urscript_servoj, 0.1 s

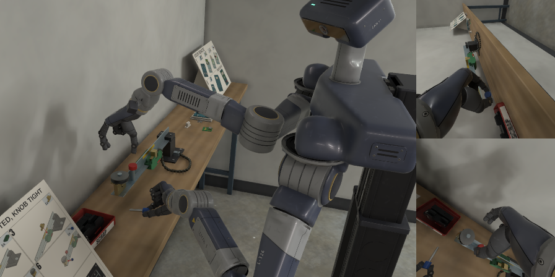R joints -63 94 79 72 -84 -65 -12, 603 15 223, 0 -1 -100, 100 2 0, 70, tips 15 4 124, 24 89 125, 7 89 125, -10 40 66, -21 40 59. L joints 67 44 -104 116 26 -38 -48, 489 76 69, 81 6 -58, -7 100 0, 5, tips 15 -32 124, 16 -59 126, 6 -44 64, -10 -41 57, -21 -41 52. Torso joints 593. Base. Camera 133 860 721, 21 -87 -44, -96 -26 5
servoj([-1.0962, 1.6426, 1.3837, 1.2561, -1.4603, -1.1298, -0.2036]) # right
rq_move(69) # right
set_thumb([0.015, 0.004, 0.124]) # right
set_index([0.024, 0.089, 0.125]) # right
set_middle([0.007, 0.089, 0.125]) # right
set_ring([-0.010, 0.040, 0.066]) # right
set_little([-0.021, 0.040, 0.059]) # right
servoj([1.1743, 0.7683, -1.8210, 2.0203, 0.4537, -0.6701, -0.8360]) # left
rq_move(243) # left
set_thumb([0.015, -0.032, 0.124]) # left
set_index([0.016, -0.059, 0.126]) # left
set_middle([0.006, -0.044, 0.064]) # left
set_ring([-0.010, -0.041, 0.057]) # left
set_little([-0.021, -0.041, 0.052]) # left
set_torso([0.593])
set_base([0.000, 0.000, 0.0000])

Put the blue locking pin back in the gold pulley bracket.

rq_move(68) # right
set_little([-0.021, 0.039, 0.059]) # right
servoj([1.0566, 0.7104, -1.7510, 2.0202, 0.3557, -0.7060, -0.8259]) # left
rq_move(255) # left
set_thumb([0.017, -0.043, 0.121]) # left
set_index([0.018, -0.048, 0.122]) # left
set_middle([0.006, -0.044, 0.063]) # left
set_little([-0.021, -0.042, 0.051]) # left
set_base([0.000, 0.000, -0.0001])
